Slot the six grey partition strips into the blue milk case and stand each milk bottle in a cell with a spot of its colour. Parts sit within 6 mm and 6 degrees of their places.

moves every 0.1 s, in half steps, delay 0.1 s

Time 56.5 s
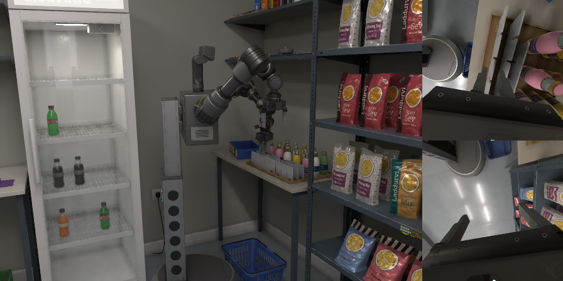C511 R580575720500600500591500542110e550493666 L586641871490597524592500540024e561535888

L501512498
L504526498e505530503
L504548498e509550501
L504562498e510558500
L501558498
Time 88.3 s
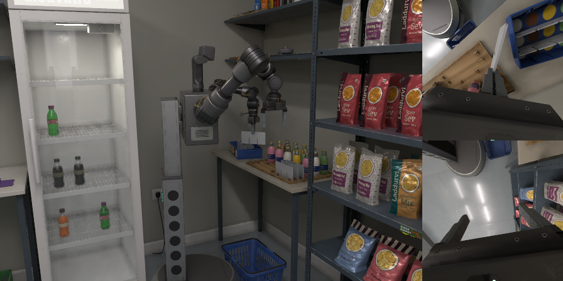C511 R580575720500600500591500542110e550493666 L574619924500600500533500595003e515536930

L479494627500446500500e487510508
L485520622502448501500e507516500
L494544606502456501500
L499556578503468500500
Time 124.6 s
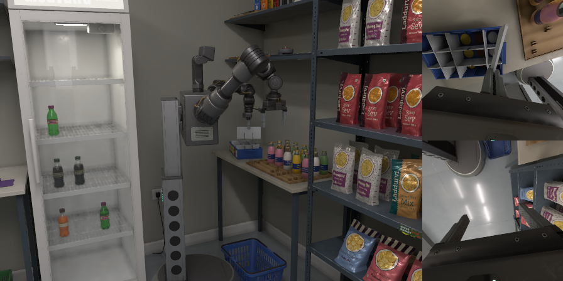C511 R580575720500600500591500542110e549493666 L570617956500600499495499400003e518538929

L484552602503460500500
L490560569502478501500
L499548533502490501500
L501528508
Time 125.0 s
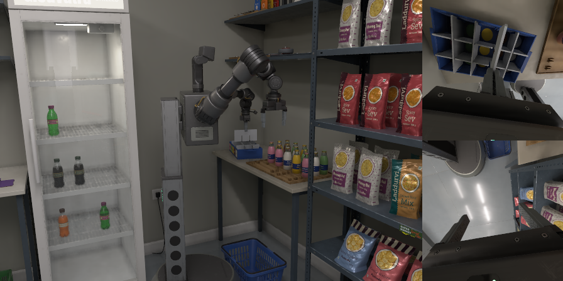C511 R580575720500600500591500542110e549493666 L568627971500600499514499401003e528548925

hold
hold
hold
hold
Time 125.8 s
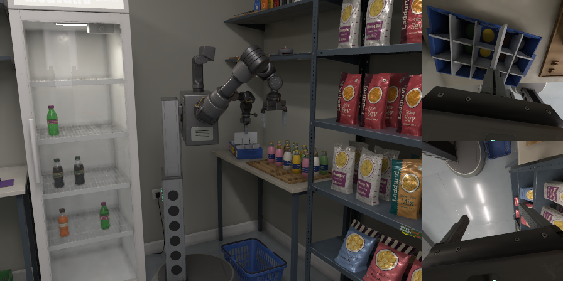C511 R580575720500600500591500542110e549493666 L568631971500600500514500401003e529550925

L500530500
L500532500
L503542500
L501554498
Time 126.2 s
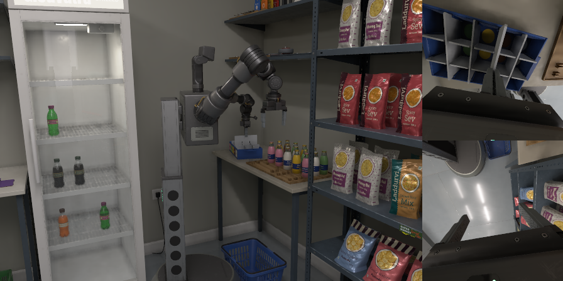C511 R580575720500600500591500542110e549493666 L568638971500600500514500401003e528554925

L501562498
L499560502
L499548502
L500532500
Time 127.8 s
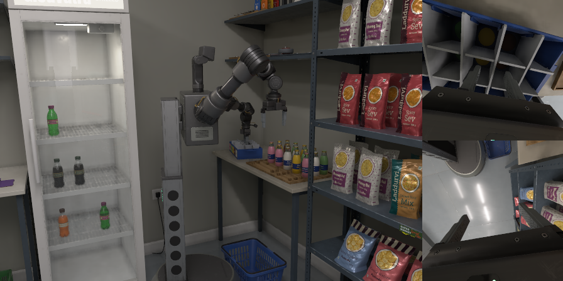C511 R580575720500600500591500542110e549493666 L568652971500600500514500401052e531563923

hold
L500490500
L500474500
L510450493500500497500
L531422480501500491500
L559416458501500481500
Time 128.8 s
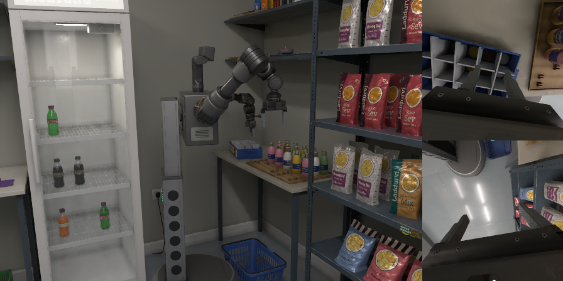C511 R580575720500600500591500542110e550492666 L587632957521598504514501401052e517549931

L590476380505498455500e458510517
L578476369505500455500
L561476365505500455500
L545482363504500459500
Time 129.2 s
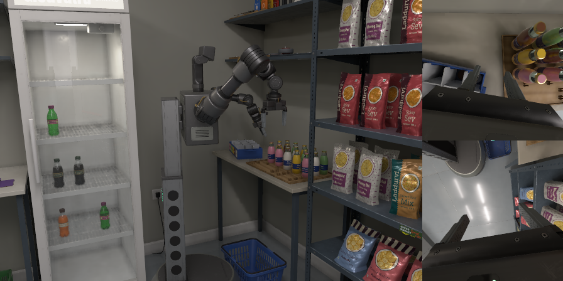C511 R580575720500600500591500542110e550492666 L604627934548587508515501401052e510551933

L532492371503500461500
L522502393502500470500
L510510426502500480500
L504510456501500488500
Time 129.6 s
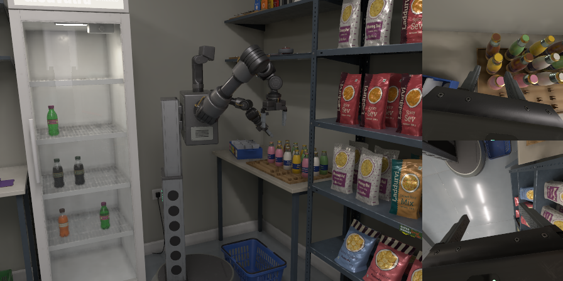C511 R580575720500600500591500542110e550492666 L610625911567573511516500401052e511555933

Le504500501
hold
hold
L500500500
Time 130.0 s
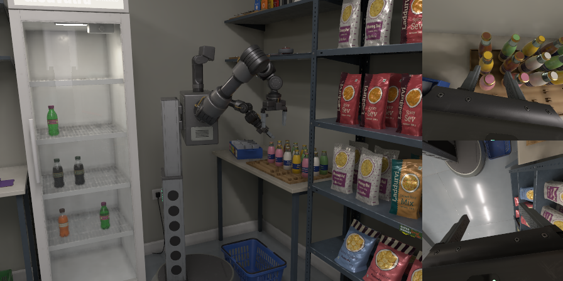C511 R580575720500600500591500542110e550493666 L610626907570571511516500401052e512555933

L500502500
L500510500
L500520500
L500540500
L500552500
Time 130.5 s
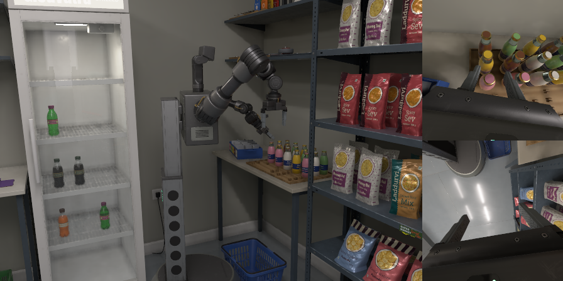C511 R580575720500600500591500542110e550493666 L610629907570571511516500401052e512557933

L499548502
L500534500
L500518500
hold
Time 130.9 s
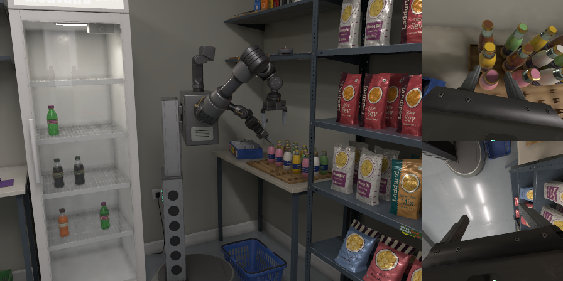C511 R580575720500600500591500542110e549493666 L610637907570571511516500401052e513561932

hold
hold
L500498500500500500467
hold
hold
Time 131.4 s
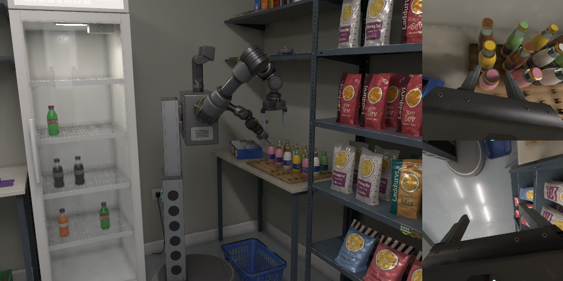C511 R580575720500600500591500542110e549493666 L610638907570571511516500401046e513561932

hold
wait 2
L500498500
L500492500
L500480500
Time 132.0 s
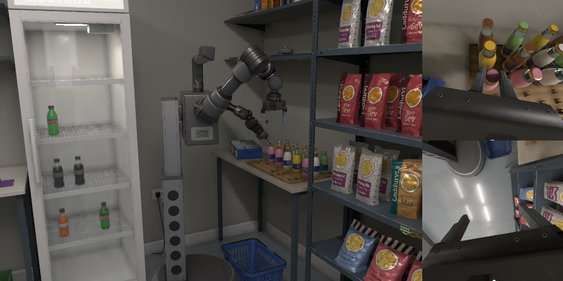C511 R580575720500600500591500542110e550493666 L610638907570571511516500401029e513561932

L501460498
L497440508501498498500
L490420527501494498500
L481416562501488498500
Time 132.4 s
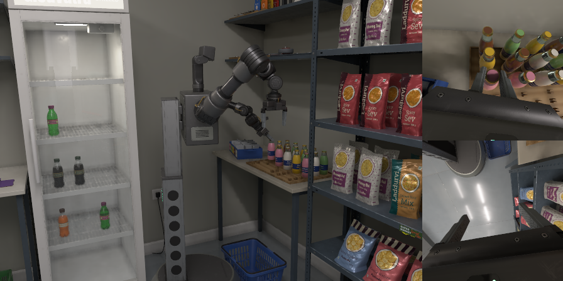C511 R580575720500600500591500542110e549493666 L610628909569571512517500402029e511556933

L471426600500482500500e443472518
L464442631500476500500e432480516
L459452645500472500500e437488517
L458458649501470498500e442496513
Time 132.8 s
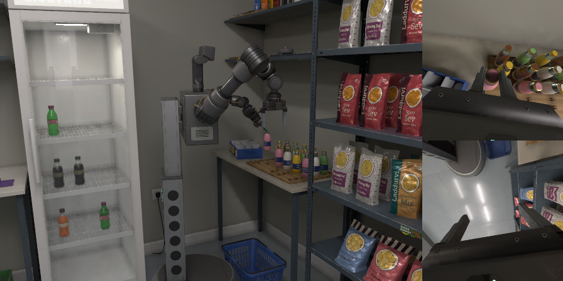C511 R580575720500600500591500542110e550493666 L603616932566571522531500405029e499552937

L458462646501472498500e450494509
L456466648501472498500
L455470650501470498500
L457476651501470498500
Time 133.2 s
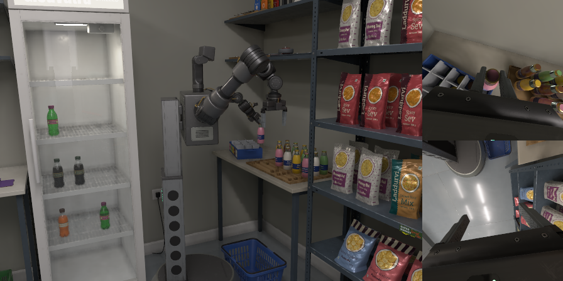C511 R580575720500600500591500542110e549493666 L595609961562571534549500413029e490552938

L457480651500470500500
L456478648500472500500
L456478648500470500500
L459490640503472500500
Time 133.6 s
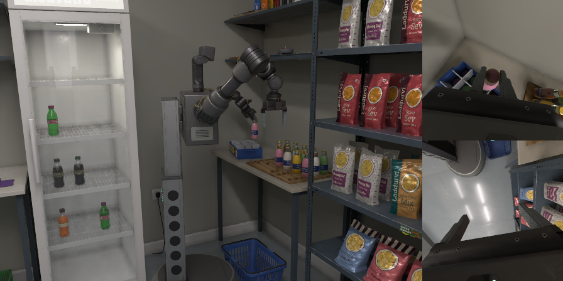C511 R580575720500600500591500542110e549493666 L586606991553571545565499424029e491552938

L462510630503474500500e549494493
L469528603502480501500e549502490
L480530567500486500500
L490524532502492501500
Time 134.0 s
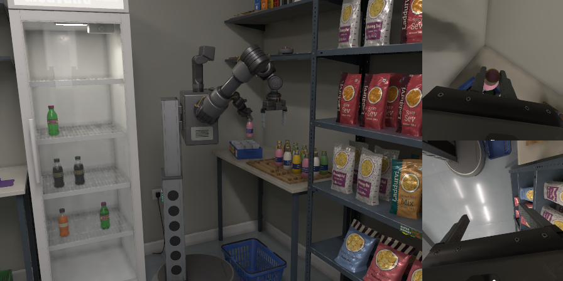C511 R580575720500600500591500542110e550492666 L580610999547571553575499434029e500552936

L499510509
hold
L501496496
hold
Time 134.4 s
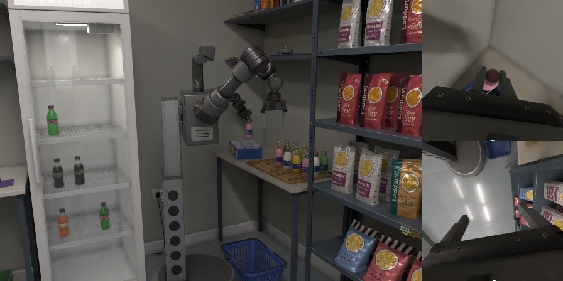C511 R580575720500600500591500542110e550493666 L580612999545571554576500435029e502553936

hold
hold
hold
L501494496
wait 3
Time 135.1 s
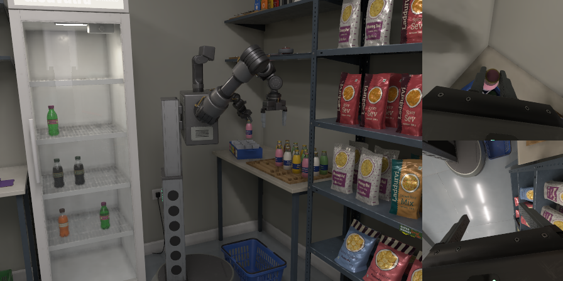C511 R580575720500600500591500542110e550493666 L580612999545571554576500435029e502553936

L498506499
L498516499
L498528499
L500534497
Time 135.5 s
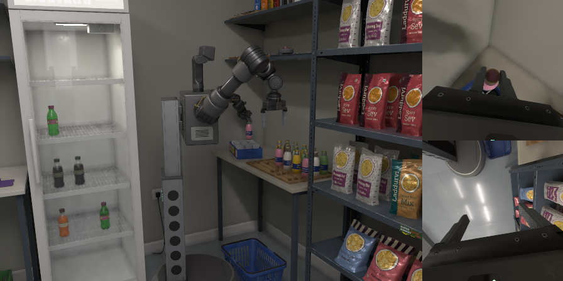C511 R580575720500600500591500542110e550493666 L580615999546571554576500435029e502554936

L500540497
L500544497
L498556499
L498564499
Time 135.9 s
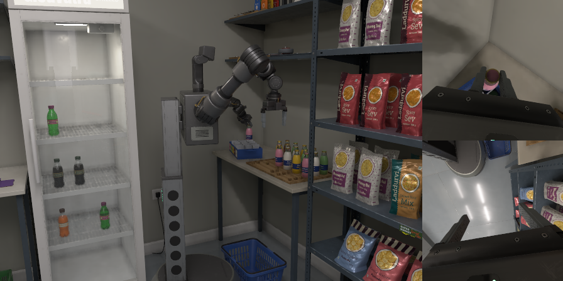C511 R580575720500600500591500542110e550493666 L580624999546571554576500435029e503559936

L498564499
L498554499500500500500
L498538499
L498522499
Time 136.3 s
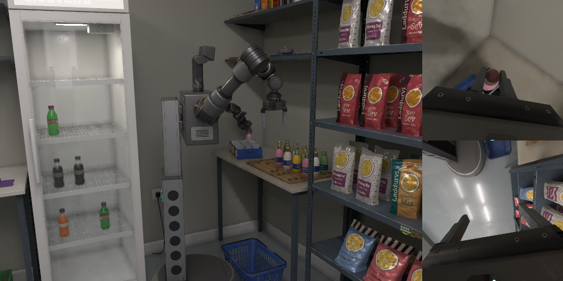C511 R580575720500600500591500542110e550493666 L580636999546571554576500435029e507565934

L500506497
hold
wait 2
L498500499500500500523
hold
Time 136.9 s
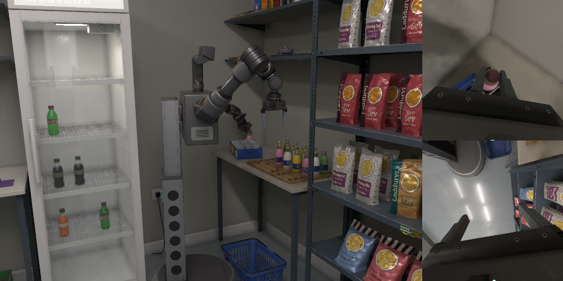C511 R580575720500600500591500542110e550493666 L580637999546571554576500435029e507566934

hold
hold
hold
hold
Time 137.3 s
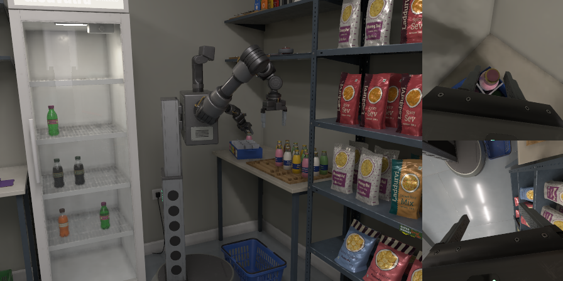C511 R580575720500600500591500542110e550493666 L580637999546571554576500435052e507566934

L500492500
L500476500
L509450491499502502500
L524422473499506502500
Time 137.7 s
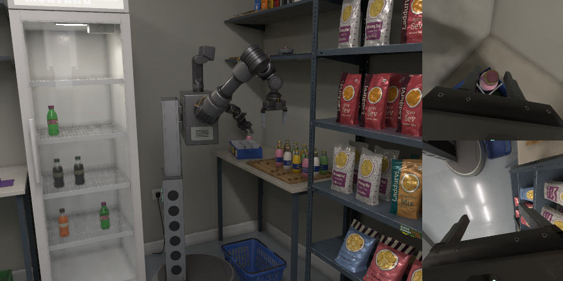C511 R580575720500600500591500542110e550493666 L580633999546571554576500435052e506563935

L548416446496512502500
L572432416495520504500
L591458393493526507500e530466492
Re503498500 L594482381494528508500e541474487
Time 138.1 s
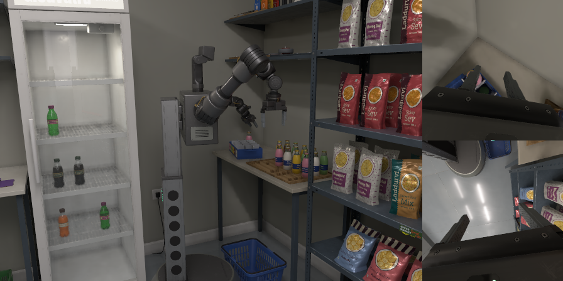C511 R580575720500600500591500542110e550492666 L593620999550574546568500426052e507555935

L589498374493528510500
L581504369493528510500
L573500366494528508500
L565500363494528508500
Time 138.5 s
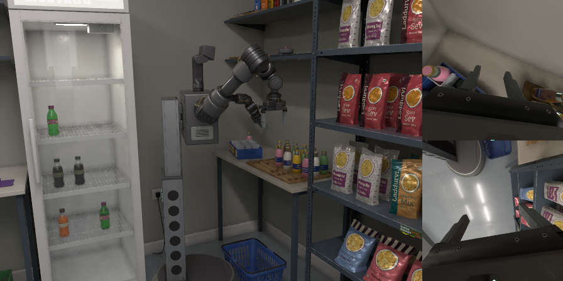C511 R580575720500600500591500542110e550492666 L609619973553578533553501415052e515552932

L560504356494530508500
L553512356494530508500e544488480
L544520355495528511500e543490477
L538520353496528509500
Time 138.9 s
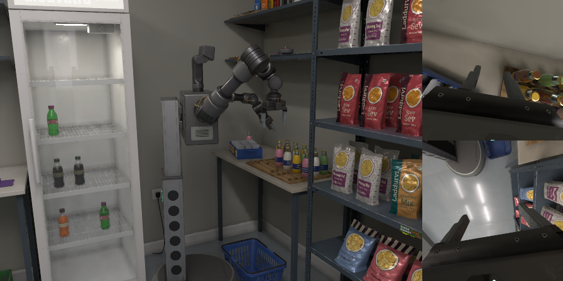C511 R580575720500600500591500542110e549493666 L620622945553582520535500406052e523551928

L530518354496526509500
L520520365497526510500
L514516390497520508500
L508516423498514506500
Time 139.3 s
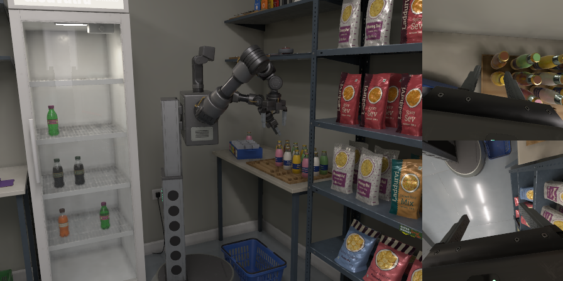C511 R580575720500600500591500542110e549493666 L625625919550586510519500402052e531551923

L503514461499508502500
L502508484
L500502497
hold
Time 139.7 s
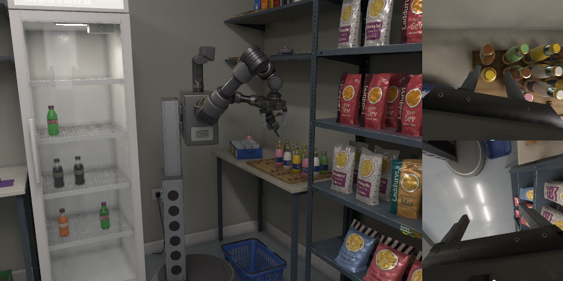C511 R580575720500600500591500542110e549493666 L625627914550586508515500401052e532552922

hold
L500508500
L500522500
L499540502
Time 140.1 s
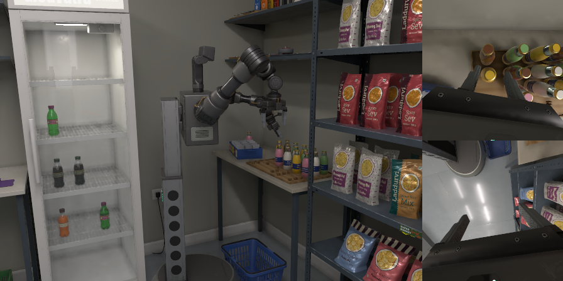C511 R580575720500600500591500542110e549493666 L625629913550586508515500401052e533553922

L499552502
L499550502
L500536500
L500516500500500500500
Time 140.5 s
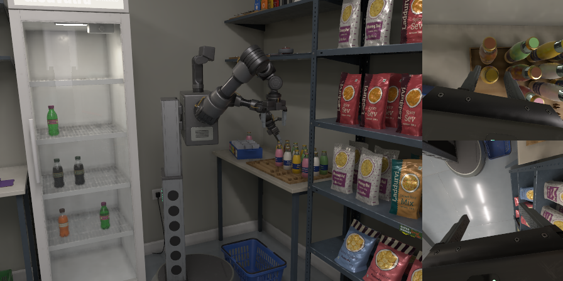C511 R580575720500600500591500542110e549493666 L625637914550586508515500401052e533557922

hold
hold
L500498500500500500467
hold
hold
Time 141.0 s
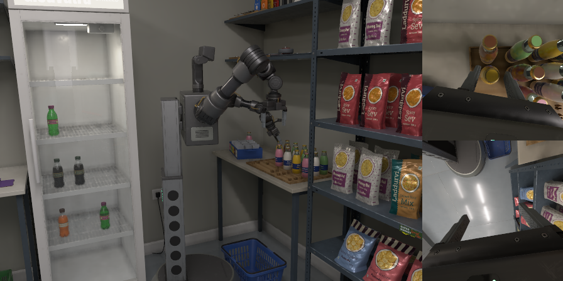C511 R580575720500600500591500542110e549493666 L625638914550586508515500401044e534558922

hold
hold
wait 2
L500496497
L501488498
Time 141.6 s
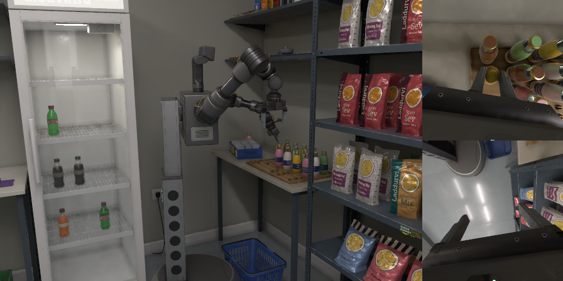C511 R580575720500600500591500542110e549493666 L625638914550586508515500401029e534558922

L500470500
L498448503e495466504
L488428516500498500500
L476412537500494500500
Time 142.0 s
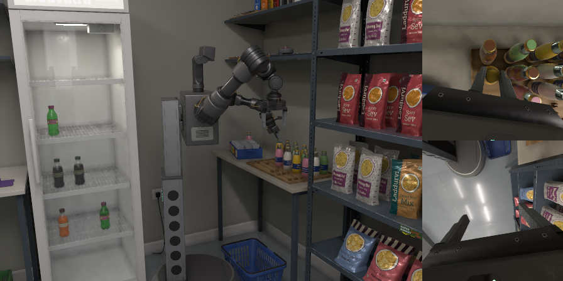C511 R580575720500600500591500542110e550493666 L625630915549587508515500401029e532552922

L455414571500490500500
L438424601501488498500
L425440623501486498500
L422448628500486497500
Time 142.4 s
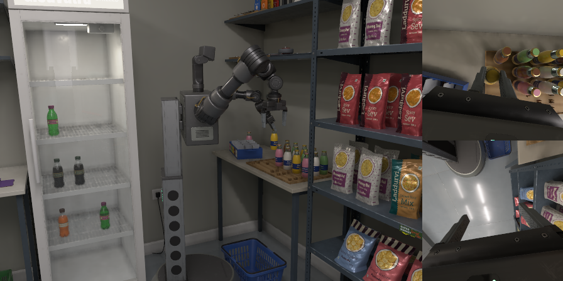C511 R580575720500600500591500542110e550493666 L614616932548587511523500403029e520546929

L421452633500484500500
L422456628500484500500
L423460627500484500500
L422470628501484498500
